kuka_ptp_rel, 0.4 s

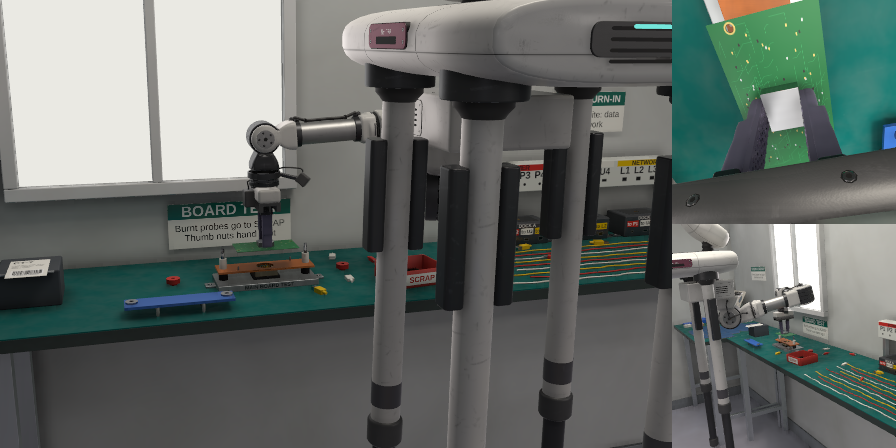R joints 24 101 -90 111 100 -87 -3, 633 247 99, 0 -1 -100, -100 0 0, 27. Torso joints 590. Base. Camera -933 565 520, 93 -28 -23, -29 -96 1

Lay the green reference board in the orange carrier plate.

PTP_REL {A1 -0.35, A2 -2.16, A3 -2.25, A4 -0.70, A5 -2.75, A6 1.25, A7 -0.47}
GRIP(0.0)
